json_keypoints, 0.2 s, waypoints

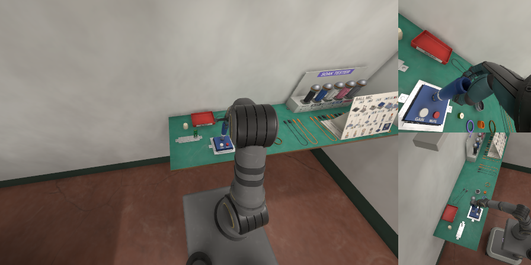R 514 -113 968, 0 1 -100, 94 -35 0, 35, tips 12 14 105, 20 61 105, 5 61 105. Base. Camera 14 144 1558, 62 -12 -78, -18 -98 0
{"arm": {"points": [513.8, -113.7, 1087.8, 488.0, -103.2, 968.0, 539.3, -122.3, 967.7], "thumb": [11.8, 13.8, 104.6], "index": [19.9, 61.5, 105.2], "middle": [5.4, 60.9, 105.3]}, "base": [0.0, 0.0, 0.000]}

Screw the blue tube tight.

{"arm": {"points": [514.2, -111.5, 1087.8, 497.4, -100.4, 967.9, 530.4, -122.7, 967.8], "thumb": [15.8, 22.8, 103.6], "index": [19.1, 55.5, 104.2], "middle": [5.4, 55.1, 103.7]}}
